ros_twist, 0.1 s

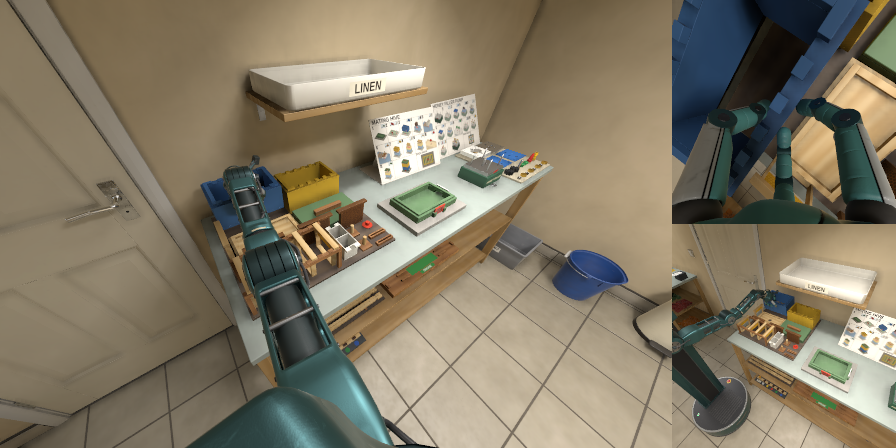R 198 761 985, 19 45 -87, 8 -89 -44, 32, tips 0 -23 155, 21 12 154, -22 13 154. Base. Head 55 42. Camera 78 70 1443, 43 61 -67, 82 -57 0

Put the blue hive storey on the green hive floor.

twist: {linear: {x: 0.017, y: -0.002, z: 0.189}, angular: {x: -0.01, y: -0.03, z: 0.04}}
gripper: {position: 0.017}
thumb: {thumb_x: 0.000, thumb_y: 0.000, thumb_z: 0.000}
index: {index_x: 0.000, index_y: 0.000, index_z: 0.000}
middle: {middle_x: 0.000, middle_y: 0.000, middle_z: 0.000}
cmd_vel: {linear: {x: 0.000, y: 0.000}, angular: {z: 0.00}}
head: {pan: 0.00, tilt: 0.00}
